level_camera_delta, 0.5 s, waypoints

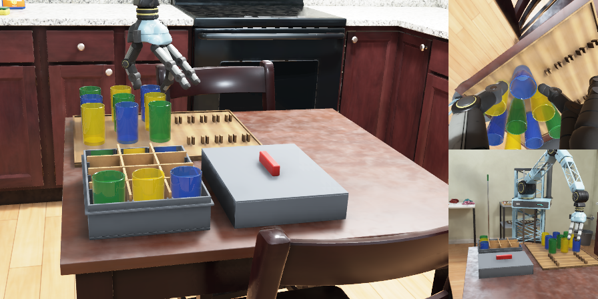R -192 374 1592, 4 100 -1, 92 -4 -40, 61, tips 0 -43 176, 30 124 157, 0 41 178, -30 125 157. Camera 1247, 1 33 94, 100 -3 0

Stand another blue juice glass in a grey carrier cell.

R500508499500500500476t500506500i500499501m500491499r500500500
